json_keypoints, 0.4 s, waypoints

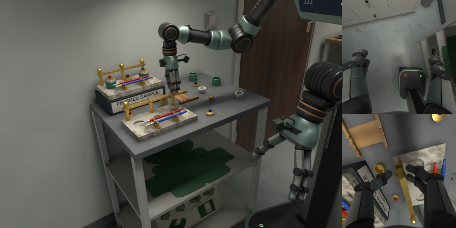R 487 -386 105, 0 1 -100, -7 100 1, 29, tips 0 -24 145, 12 22 146, -12 22 146. L 431 241 112, 42 0 -91, 0 -100 0, 126, tips 0 75 145, 12 -74 147, -12 -74 147. Base. Camera 782 636 534, -24 -85 -46, -95 30 -6
{"right": {"points": [487.3, -387.4, 225.2, 488.9, -410.6, 104.9, 485.7, -361.9, 105.4], "thumb": [0.0, -23.6, 145.4], "index": [11.5, 22.4, 146.2], "middle": [-11.5, 22.2, 146.2]}, "left": {"points": [380.6, 240.9, 220.5, 430.9, 167.5, 111.8, 431.0, 313.6, 111.4], "thumb": [0.0, 75.1, 145.4], "index": [11.5, -74.1, 146.5], "middle": [-11.5, -74.1, 146.5]}, "base": [0.0, 0.0, 0.000]}

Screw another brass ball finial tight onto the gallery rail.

{"right": {"points": [488.5, -385.3, 225.3, 504.9, -396.0, 105.3, 471.9, -374.8, 105.3], "thumb": [0.0, -18.6, 145.4], "index": [11.5, 18.4, 146.2], "middle": [-11.5, 18.2, 146.2]}, "left": {"points": [380.6, 241.2, 220.4, 430.9, 167.7, 111.7, 431.0, 313.8, 111.3]}, "base": [0.0, 0.1, 0.000]}
